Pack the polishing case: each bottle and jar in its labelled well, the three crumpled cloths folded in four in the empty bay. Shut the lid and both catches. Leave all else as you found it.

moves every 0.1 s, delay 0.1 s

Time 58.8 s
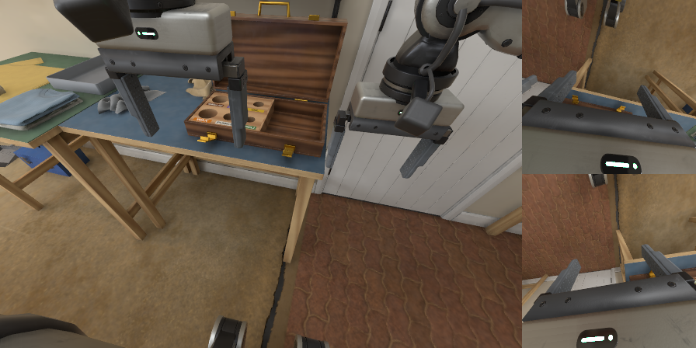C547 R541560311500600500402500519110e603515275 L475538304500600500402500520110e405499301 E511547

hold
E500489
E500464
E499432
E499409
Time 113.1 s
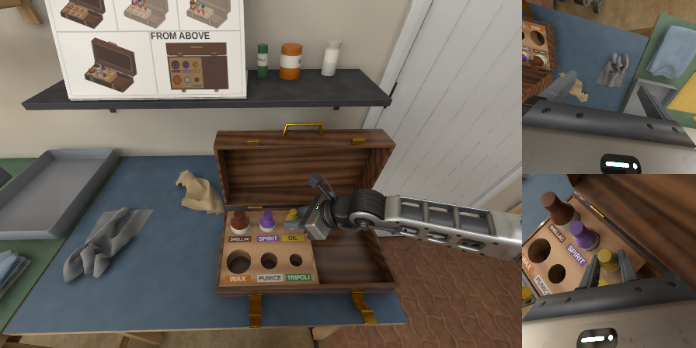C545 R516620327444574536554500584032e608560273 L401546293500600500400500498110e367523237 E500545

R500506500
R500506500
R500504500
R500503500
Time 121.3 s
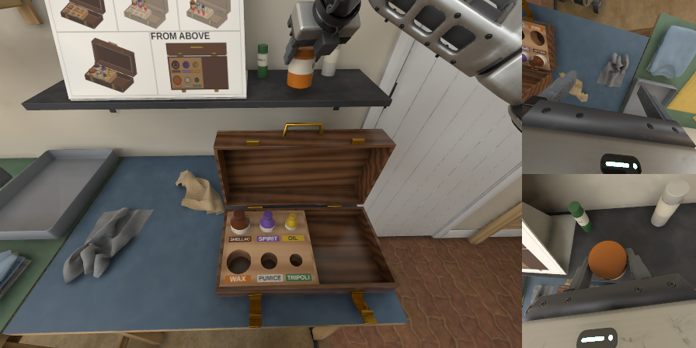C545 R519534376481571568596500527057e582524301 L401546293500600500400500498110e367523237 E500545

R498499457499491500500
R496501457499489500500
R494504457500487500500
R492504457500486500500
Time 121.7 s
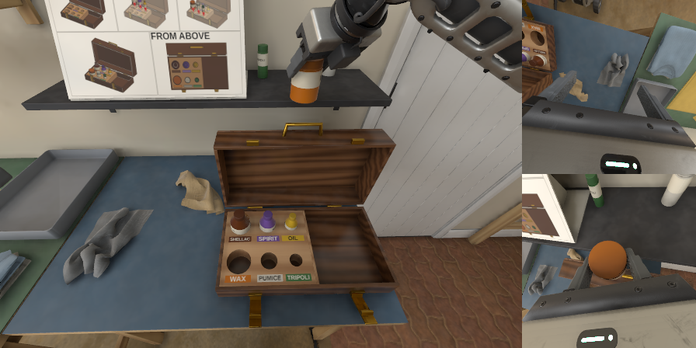C545 R518535358472571565592500540057e593526296 L401546293500600500400500498110e367523237 E500545

R491504456499485500500
R491505456499484500500e517504487
R491506458500484500500e516503487
R489509461500485500500
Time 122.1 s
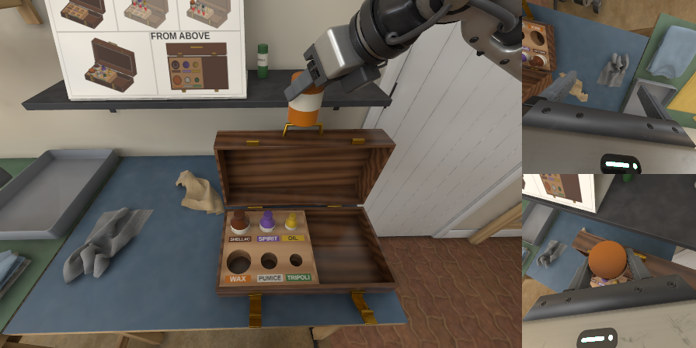C545 R515537339458571557580500560057e600528290 L401546293500600500400500498110e367523237 E500545

R487515465500485500500
R484521470500485501500
R482526475499485501500
R481531479499485500500
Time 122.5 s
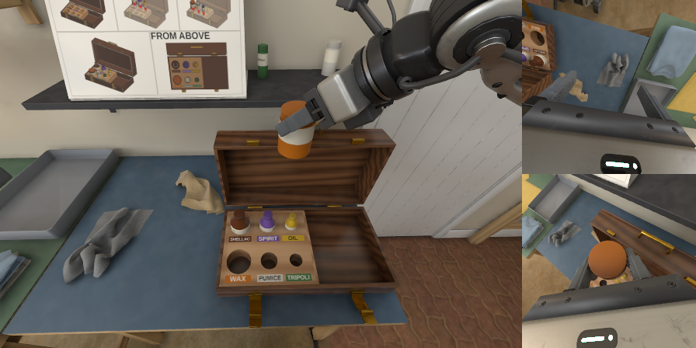C545 R509545324446570546565500576057e604532287 L401546293500600500400500498110e367523237 E500545

R479533481500485500500
R479534481500486500500
R480534481500486500500
R480533482500487500500
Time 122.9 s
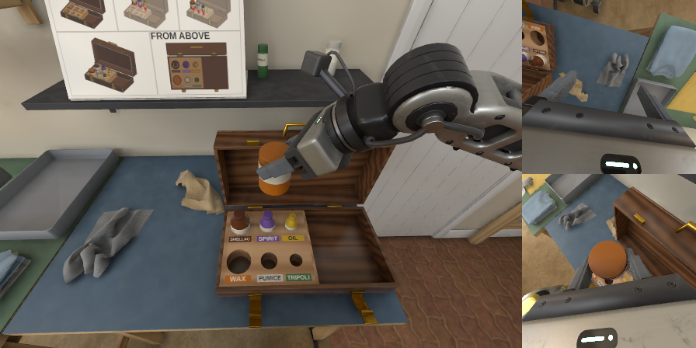C545 R500560315437571533547500589057e603541287 L401546293500600500400500498110e367523237 E500545

R480534483500489500500e493518502
R480534484500491500500e490517503
R481534485500493500500
R481535486500496500500
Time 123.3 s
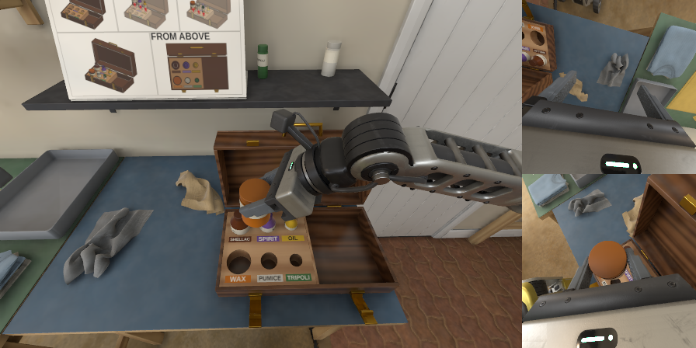C545 R491575308433571522532500595057e599549288 L401546293500600500400500498110e367523237 E500545

R481535487500497500500
R483533489500498500500
R486532491500498500500
R491530493
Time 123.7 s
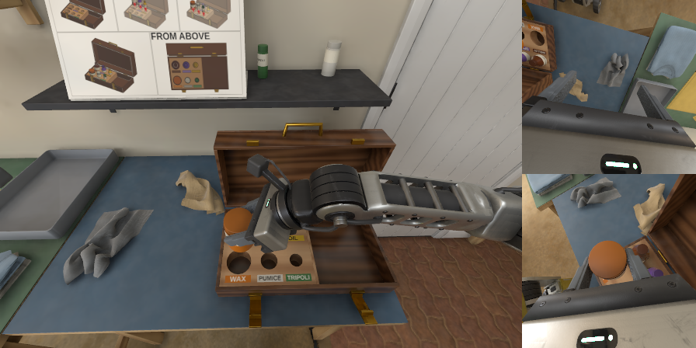C545 R483590303432571519528500596057e592560288 L401546293500600500400500498110e367524237 E500545

R494528495
R497526498e498511494
R499523500e500507495
R501521500
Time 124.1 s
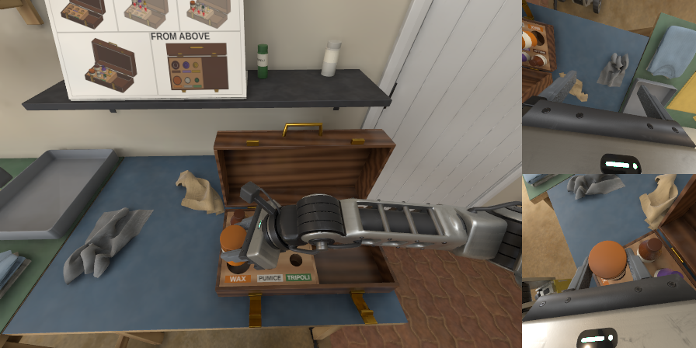C545 R480603301432571519527500596057e590567286 L401546293500600500400500498110e367524237 E500545

R501518500
R501512500
R500507500
hold
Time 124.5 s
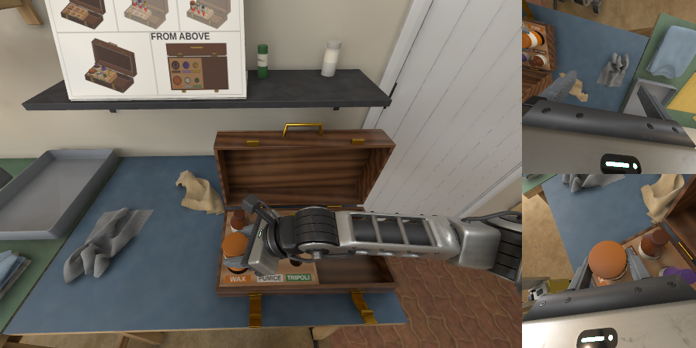C545 R481610301432571519527500596057e590570283 L401546293500600500400500498110e367524237 E500545

hold
hold
R500500500
R500501500500499500500
R501503499
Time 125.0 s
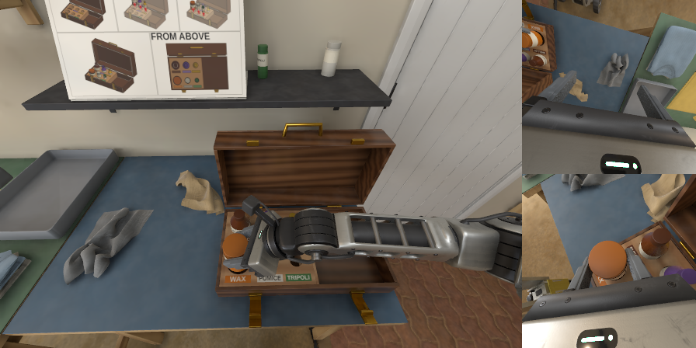C545 R481610301432571519527500596057e590570283 L401546293500600500400500498110e367524237 E500545

R501504499
R501506500
R500506500
R500505500
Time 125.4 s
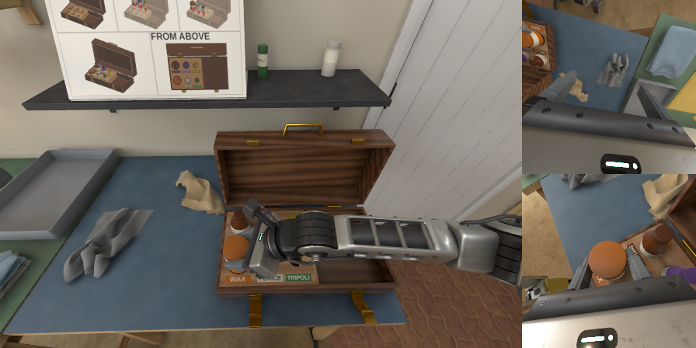C545 R481613301432571518526500597057e590571282 L401546293500600500400500498110e367524237 E500545

R500505500
R500505500
R500505499
R500505499
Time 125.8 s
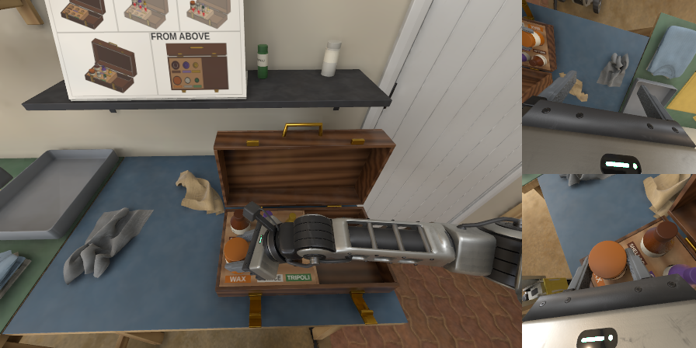C545 R481615301432571518526500597057e590572282 L401546293500600500400500498110e367524237 E500545

R500505500
R500505500
R500505500
R500505500
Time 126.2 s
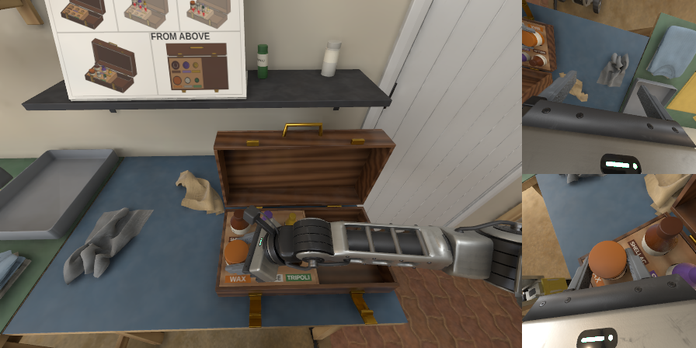C545 R481618301432571518526500597057e590573281 L401546293500600500400500498110e367524237 E500545

R501505500
R501505500
R500505500
R500505500
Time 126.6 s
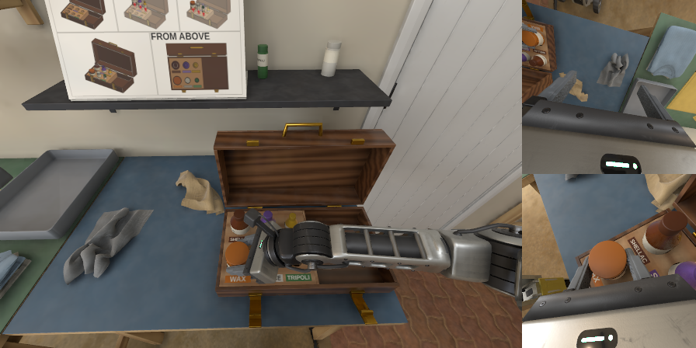C545 R481620301432571518526500597057e590574280 L401546293500600500400500498110e367524237 E500545

R500505500
R500506500
R500505500
R500503500
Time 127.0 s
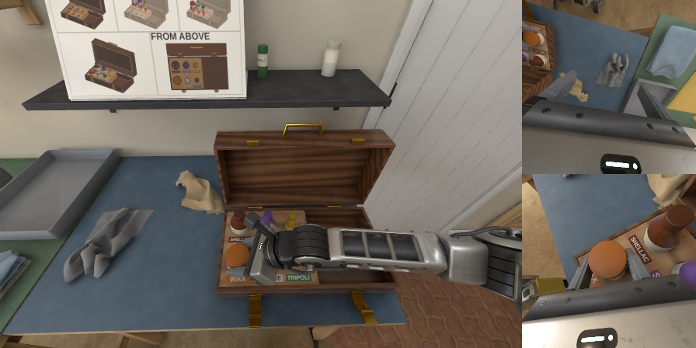C545 R481623301432571518526500597057e589575280 L401546293500600500400500498110e367524237 E500545

R500502500
hold
hold
R500499500500500501512
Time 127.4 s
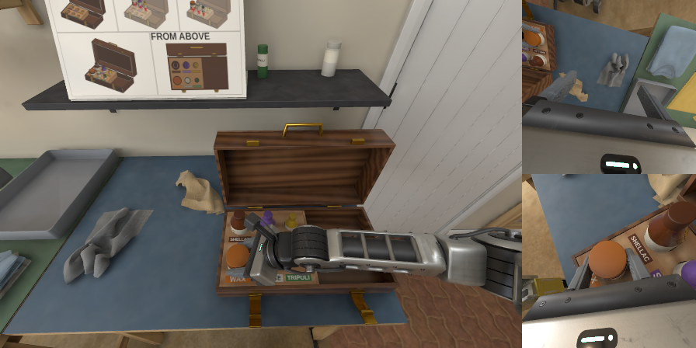C545 R481624301432571518526500597057e589575279 L401546293500600500400500498110e367524237 E500545

R500500500
hold
hold
R501500500
R502497499
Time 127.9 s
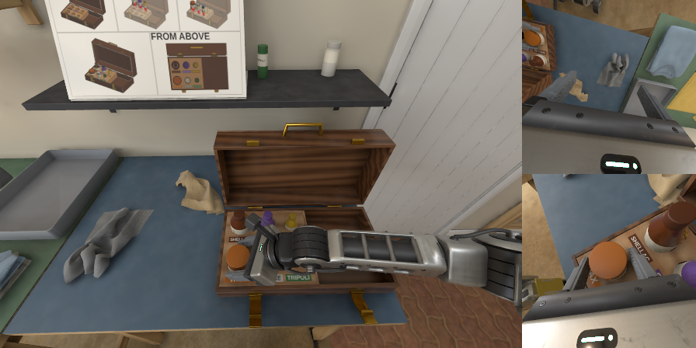C545 R481623301431570518526500597069e589575279 L401546293500600500400500498110e367524237 E500545

R502492499
R504485499e505491505
R506480499
R508475498
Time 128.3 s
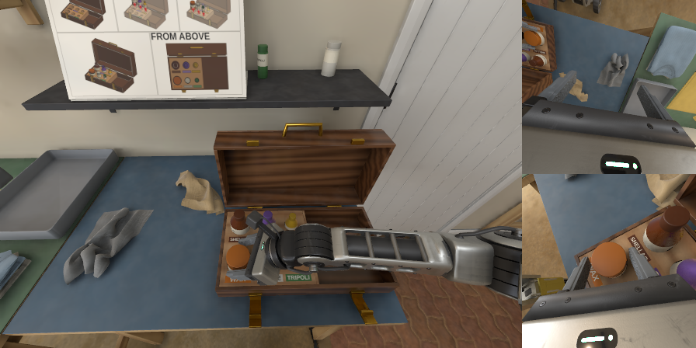C545 R482620301431570518526500597069e591573280 L401546293500600500400500498110e367524237 E500545

R510471498
R511469500
R513468503500501500497
R517466507500503500500
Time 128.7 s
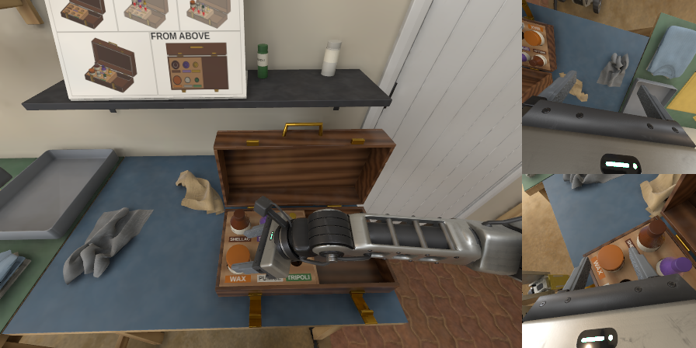C545 R486608300431570518526500597069e596567281 L401546293500600500400500498110e367523237 E500545

R520464510500504501500e519474499
R522462512501504502500
R523461514501504502497
R524462515501505501500
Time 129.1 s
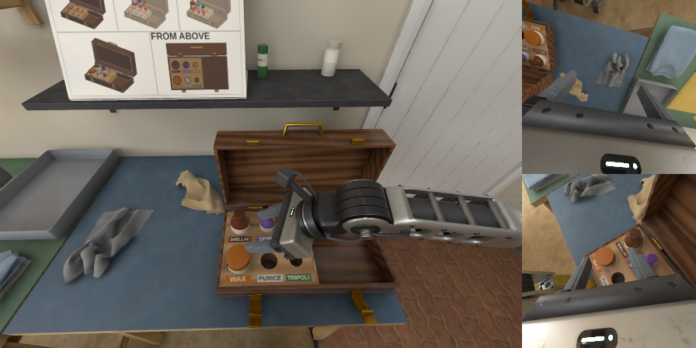C545 R495592304431569523531500595066e604557280 L401546293500600500400500498110e367523237 E500545

R524463516501506501500
R525463517500508501500
R526464519500510501500
R526465520500512501500
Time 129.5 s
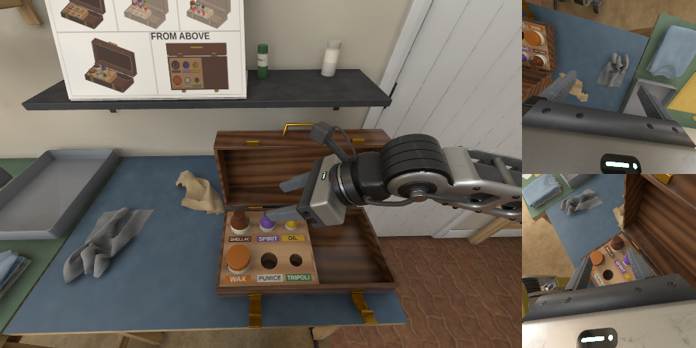C545 R506575311433568530540500592063e612546275 L401546293500600500400500498110e367524237 E500545

R527466520500514500500
R528466521500514500500e508480491
R528466521501514500500e509481490
R528466521501515500500
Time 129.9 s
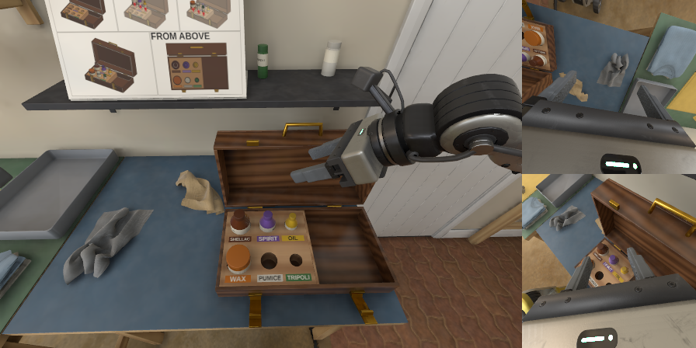C545 R518560320440568542557500582063e617538271 L401546293500600500400500498110e367523237 E500545

R528466522500515500500
R526468524500515500500
R524472526500515500500
R520476529500516500500
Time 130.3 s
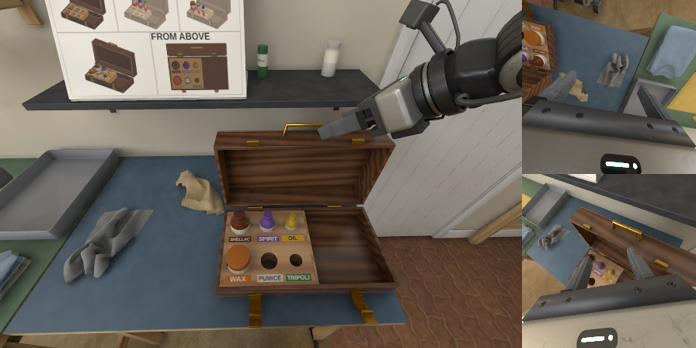C545 R530545330451567555574500567063e618532269 L401546293500600500400500498110e367524237 E500545

R518479532500517499500
R516483535500518499500
R514485536501518500500
R514485537501518500500
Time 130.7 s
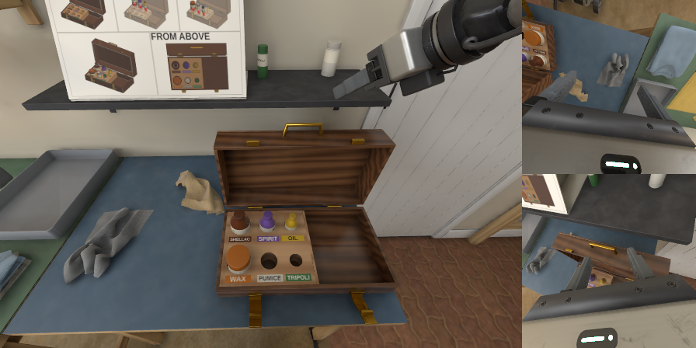C545 R538536344466568565589500546063e614528276 L401546293500600500400500498110e367524237 E500545

R514485536500518500500e483489520
R513485536500518500500e482486519
R512487537501517499500
R510491539501513499500
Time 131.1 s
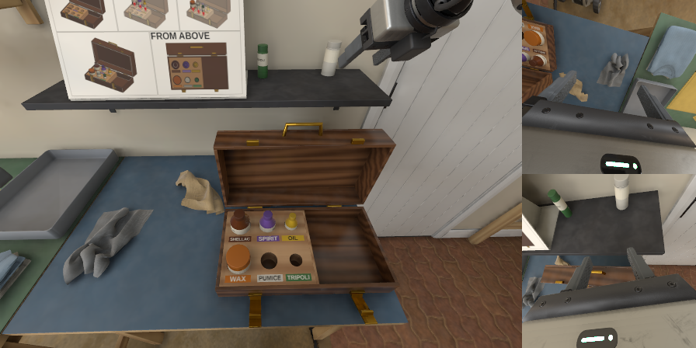C545 R544529360485568572598500520063e606523284 L401546293500600500400500498110e367523237 E500545

R507495541501510500500
R503501543501506500500
R499505544
R497508543
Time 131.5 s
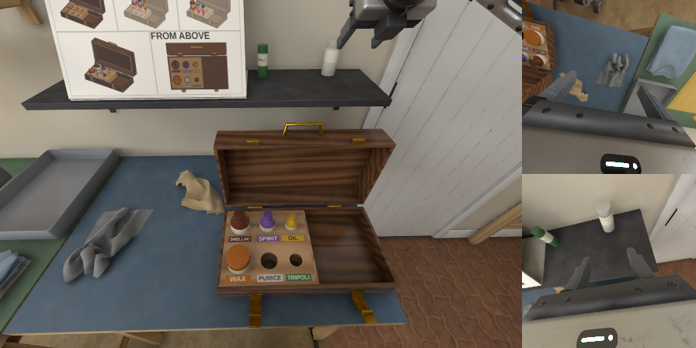C545 R547526378497567574600500504063e596521293 L401546293500600500400500498110e367523237 E500545

R497509540
R498510535
R498511530
R498513526
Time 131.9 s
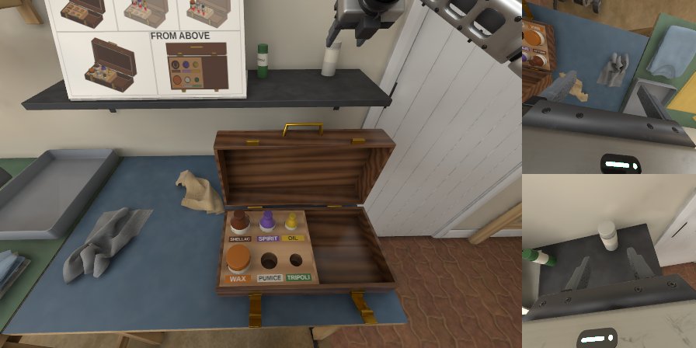C545 R546530395498567574600499504063e585521299 L401546293500600500400500498110e367523237 E500545

R499514523500500500500
R499513521
R499512521
R499511519
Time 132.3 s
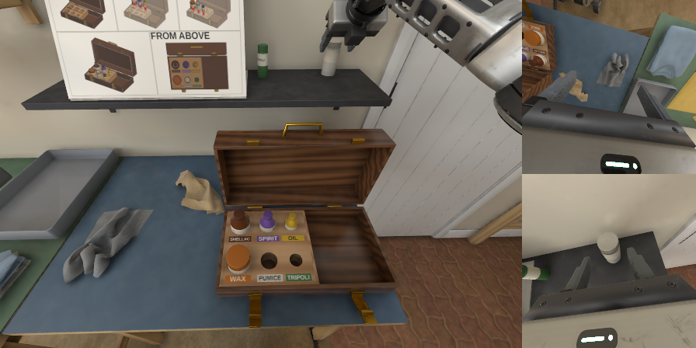C545 R546536405498568574600499504063e576522303 L401546293500600500400500498110e367523237 E500545

R499510515
R500507511
R500504507
hold
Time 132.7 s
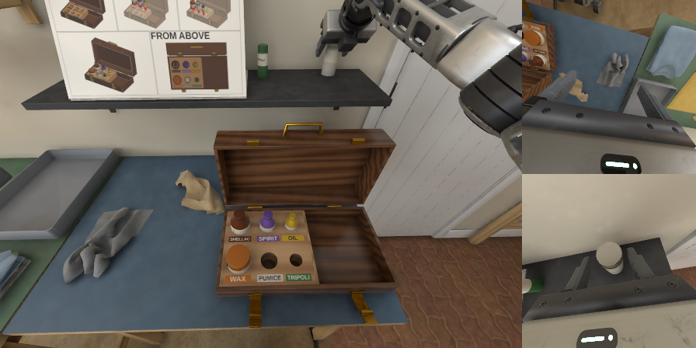C545 R546540412498568574600499504063e568522305 L401546293500600500400500498110e367523237 E500545

hold
R500500500
hold
R500500500500500500495
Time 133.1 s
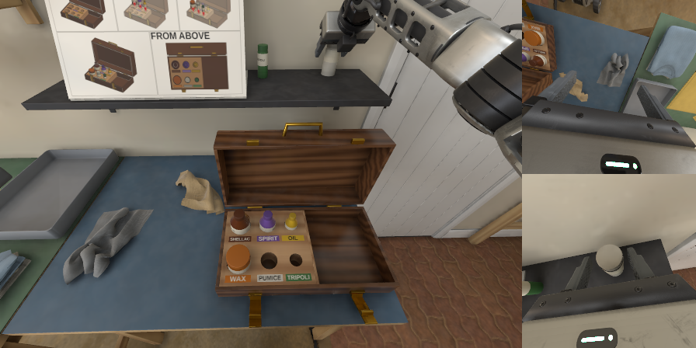C545 R545540413498567574600499504063e567522306 L401546293500600500400500498110e367523237 E500545

R501500500
R503500500500500500495
hold
R501500500500500500495
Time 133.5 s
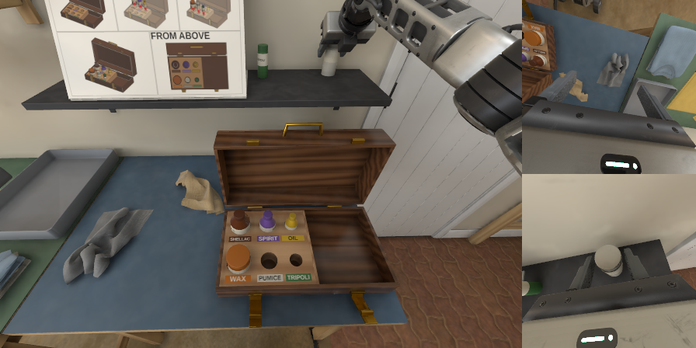C545 R546540413498567574600499504053e567522306 L401546293500600500400500498110e367523237 E500545

hold
R500500500500500500495
hold
R500500500500500500495
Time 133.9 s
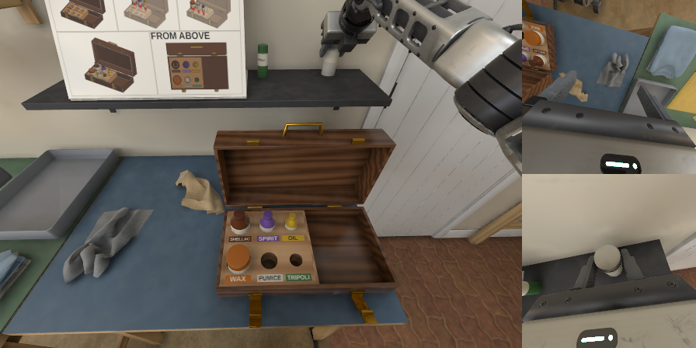C545 R546540413498567574600499504043e567522306 L401546293500600500400500498110e367523237 E500545

hold
R500500500500500500495
hold
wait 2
R500498500
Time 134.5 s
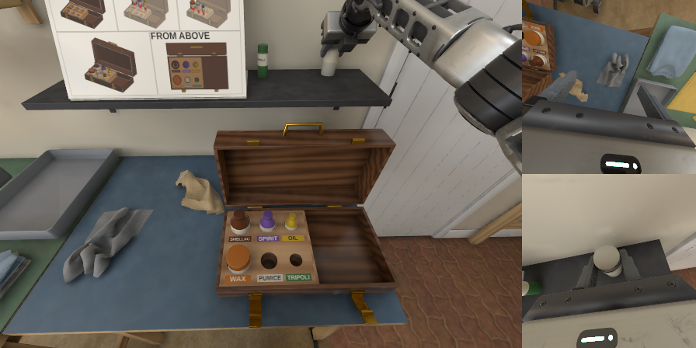C545 R546540413498567574600499504038e567522306 L401546293500600500400500498110e367523237 E500545

R500496499
R499492495
R500490490500499500500
R500490482500497500500
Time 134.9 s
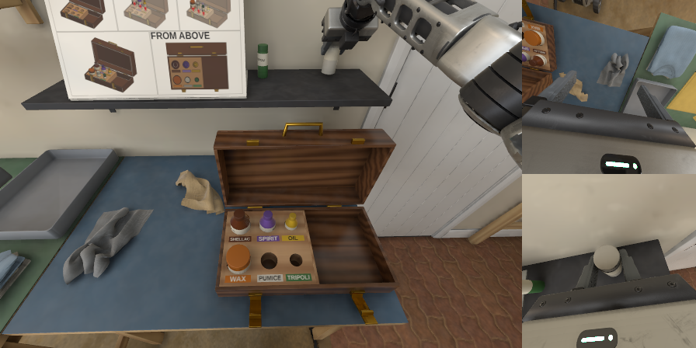C545 R546538412498567574600499504038e568521305 L401546293500600500400500498110e367523237 E500545

R499492474500496500500
R498495465500495500500
R498497459500494500500
R498498457500494501500
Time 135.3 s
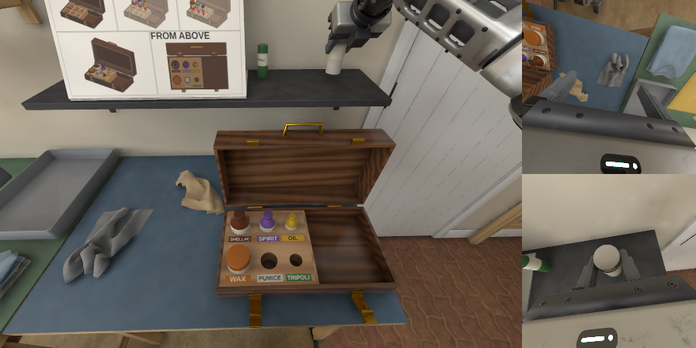C545 R545535399493567574599499510038e582523301 L401546293500600500400500498110e367523237 E500545

R498498457499494501500
R497498456499494500500
R496498456499493500500
R495499456499492500500
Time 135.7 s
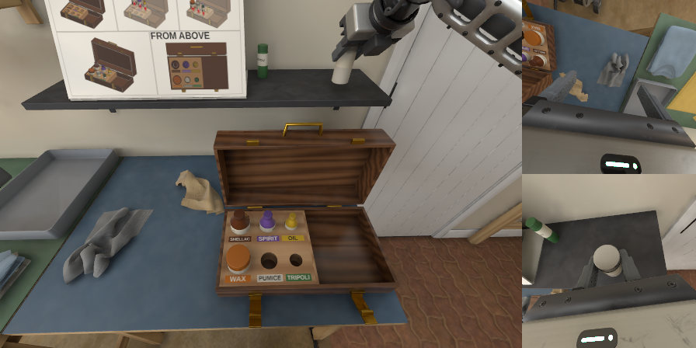C545 R544534380486567573598499519038e597526293 L401546293500600500400500498110e367523237 E500545

R493500457500490500500
R490502457500488500500
R487503457499486500500e520501479
R485504457499484500500
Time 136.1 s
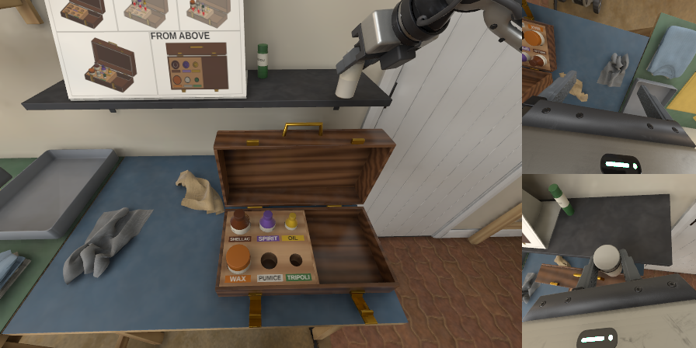C545 R541534361475567570594499535038e607528284 L401546293500600500400500498110e367523237 E500545

R483504458500482500500
R483505458500482500500
R483505457499482501500
R483507458499482501500
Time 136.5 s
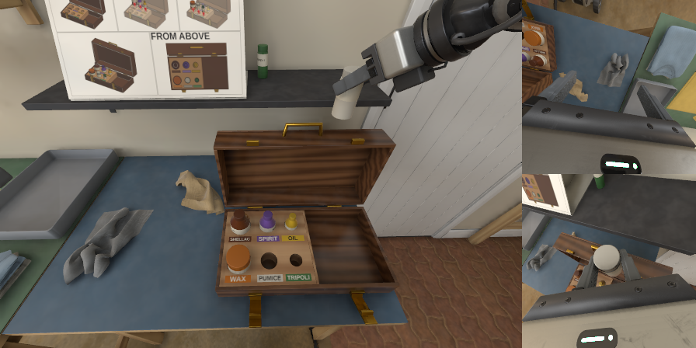C545 R534537342458567561582499557038e614529276 L401546293500600500400500498110e367523237 E500545

R483510461500482500500
R482516467500482500500
R481523471500482500500
R480530476500482500500
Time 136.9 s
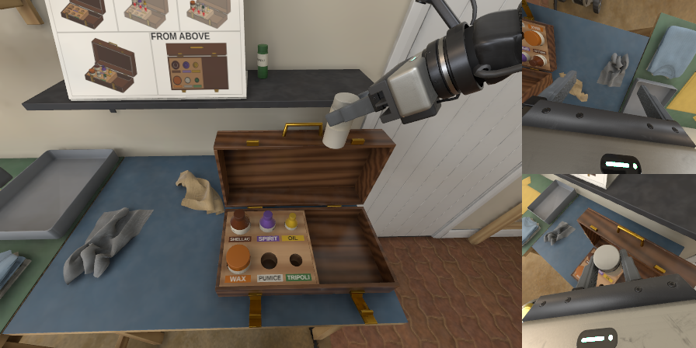C545 R527542326443567548564499577038e618531270 L401546293500600500400500498110e367524237 E500545

R480533479500482500500
R479535480499482500500
R480536480499482500500
R480535481500483500500e496514504
